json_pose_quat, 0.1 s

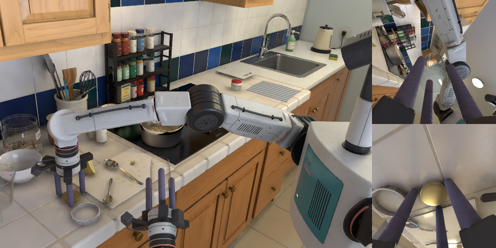R 805 -194 922, 0 0 -100, 94 -34 0, 65. L 540 -64 1076, 0 -88 47, 0 47 88, 54. Camera 598 690 1618, -13 -89 -44, -99 11 8
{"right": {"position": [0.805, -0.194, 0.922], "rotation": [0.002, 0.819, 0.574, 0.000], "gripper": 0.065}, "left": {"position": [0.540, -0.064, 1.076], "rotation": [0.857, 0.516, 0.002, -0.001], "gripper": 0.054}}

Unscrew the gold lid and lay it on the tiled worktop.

{"right": {"position": [0.803, -0.192, 0.924], "rotation": [-0.001, 0.820, 0.573, -0.002], "gripper": 0.066}, "left": {"rotation": [0.857, 0.516, 0.003, -0.001], "gripper": 0.043}}
